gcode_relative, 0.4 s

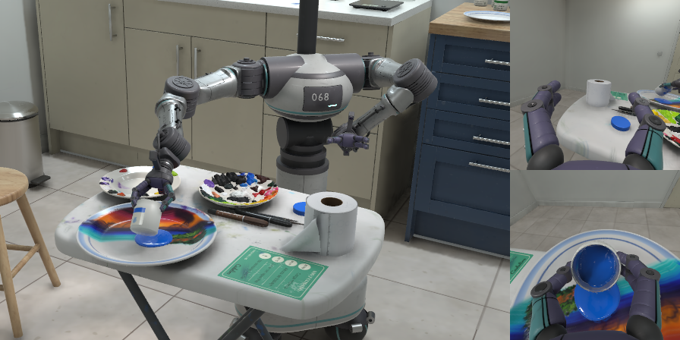R 492 -525 81, 80 -43 -43, -48 -88 -1, 41, tips 0 -26 96, 8 26 97, -8 27 97. L 351 -35 126, 87 -41 26, -43 -90 0, 74, tips 0 43 96, 8 -42 97, -8 -42 96. Camera 1706 -710 656, -88 29 -38, 30 95 3

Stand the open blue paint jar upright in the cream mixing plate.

T1 G91 G1 X0.0 Y0.0 Z0.0 A0.3 B0.9 C-1.4 S26.1
